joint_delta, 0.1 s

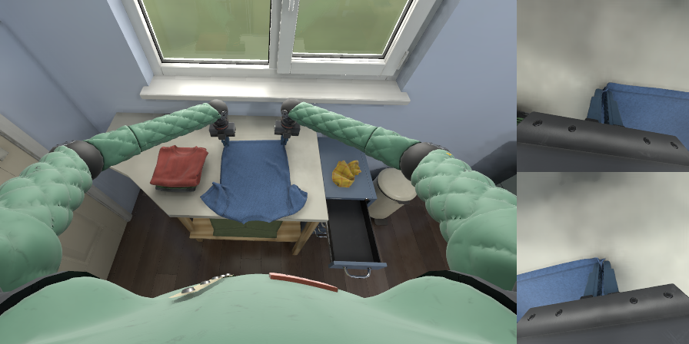R joints 51 27 -75 73 60 -74 47, 838 -125 794, 0 6 -100, -3 -100 -6, 6. L joints 53 30 -77 75 63 -73 43, 830 155 794, 0 -6 -100, -3 -100 6, 7. Torso joints 893. Base. Head 0 57. Camera 135 0 1638, 53 0 -85, 0 -100 0

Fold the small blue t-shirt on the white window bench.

R500494497496496498504498 L499496500497499500502497 B500500500 E500500
